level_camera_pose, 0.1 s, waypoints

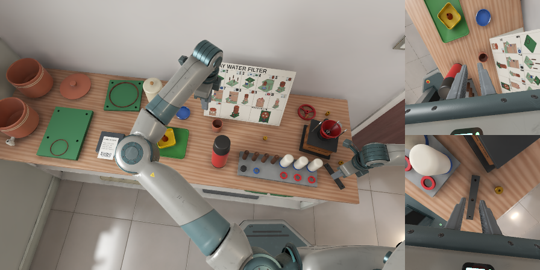R 599 1088 285, 0 100 -1, 90 0 43, 33. L 14 827 492, 0 100 0, 33 0 95, 25. Base. Camera 1827, 0 92 40, 100 0 0
R650772321500600499590500543033 L504707373500600500533500595025 B500500500

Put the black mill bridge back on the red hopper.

R650779321500600500590500544033 L504707373500600499533501595025
